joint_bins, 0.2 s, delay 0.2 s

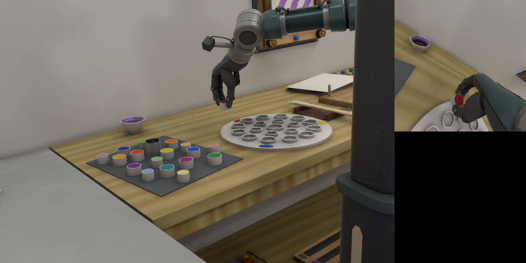R joints 30 32 -58 92 12 -60 56, 548 -83 78, 1 1 -100, 100 3 1, 23, tips 15 27 124, 24 65 125, 7 66 125, -10 41 56, -22 41 52. Torso joints 872. Base. Camera -471 439 372, 87 -37 -31, -41 -91 -7

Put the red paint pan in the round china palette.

125 131 129 123 128 136 127 23 128 128 128 128 128 128 128 128 128 128 128 128 128 128 128 128 128 128 128
